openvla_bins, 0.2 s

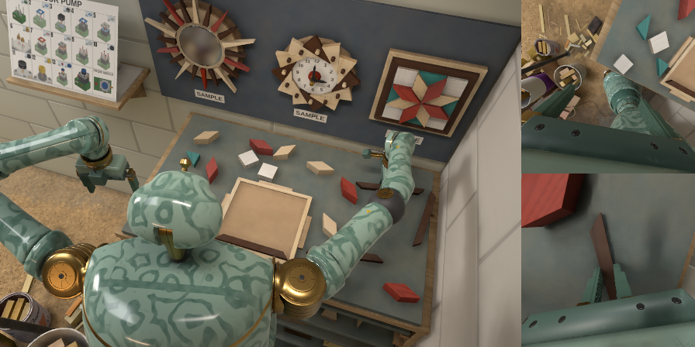R 414 41 1359, -1 61 79, 12 -78 61, 20. L -386 41 1053, -1 61 79, 100 7 -4, 110. Base. Camera 1136, 1 -61 -79

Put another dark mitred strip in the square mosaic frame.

128 126 126 128 128 128 0 128 128 128 128 128 128 255 128 128 128
